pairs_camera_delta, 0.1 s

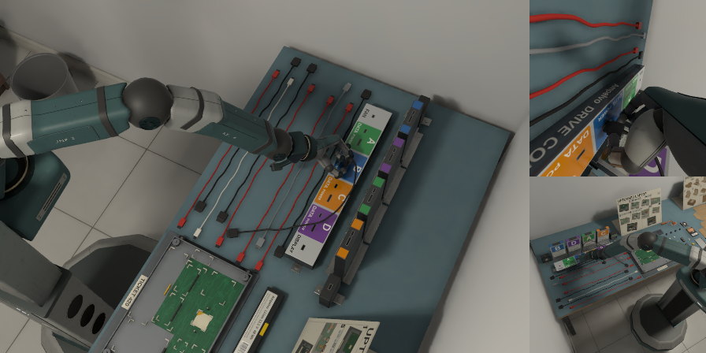R 216 -20 1539, 70 65 30, 47 -73 50, 9, tips 18 30 107, 18 62 108, 6 45 62. Base. Camera 1431, -7 -44 -89

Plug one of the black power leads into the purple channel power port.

position x=-2 y=-1 z=+2 rotation rx=-0.1 ry=+0.0 rz=+0.1 grip=-9 thumb thumb_x=+1 thumb_y=+8 thumb_z=-3 index index_x=+2 index_y=-10 index_z=-5 middle middle_x=+0 middle_y=+0 middle_z=+0 | base forward=+0 left=+0 turn_left=+0.0
